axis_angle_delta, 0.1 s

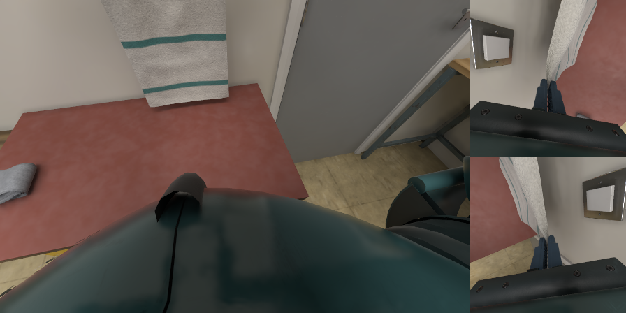R 629 -98 639, 47 1 -88, 88 -1 47, 4. L 632 145 642, 46 0 -89, -89 -1 -46, 4. Base. Camera 98 -15 674, 55 -12 -83, -21 -98 0

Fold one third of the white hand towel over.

right position: 0.1 -0.1 0.0; rotation: -0.19 -0.95 -0.26 0.3; gripper: 0.0
left position: 0.1 0.0 0.0; rotation: -0.10 -0.99 -0.05 0.4; gripper: 0.0
base: 0.0 0.0 0.0
